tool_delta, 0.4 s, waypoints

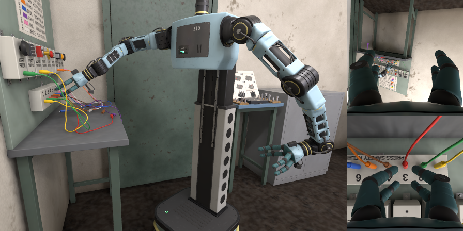R -552 127 981, -79 53 -29, 35 0 -94, 25, tips 18 -21 131, 19 20 131, -19 20 131, -19 -20 131. L 415 377 777, -92 39 3, 2 12 -99, 112, tips 19 66 131, 19 -66 131, -19 -66 131, -19 66 131. Base. Camera 1101, 1 24 97, 100 -2 0

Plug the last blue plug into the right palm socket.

R497501445500523501501t500500500i500500500m500501500r500500500 L500500500t500500500r500500500 B500500500
